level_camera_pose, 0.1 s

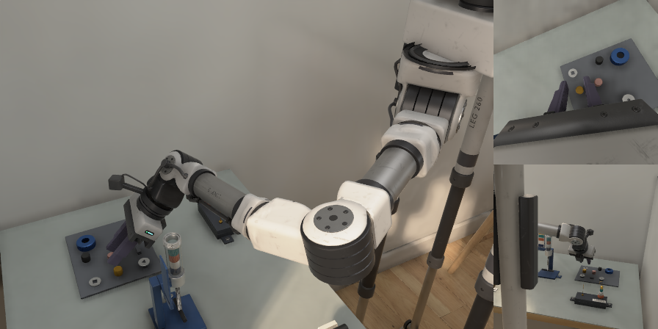R -262 656 684, -64 74 -20, -30 0 95, 30. Base. Camera 724, 0 55 84, 100 0 0
R434664421436574480470500595030 B500500500

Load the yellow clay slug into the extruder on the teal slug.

R434669421436574480470500595030
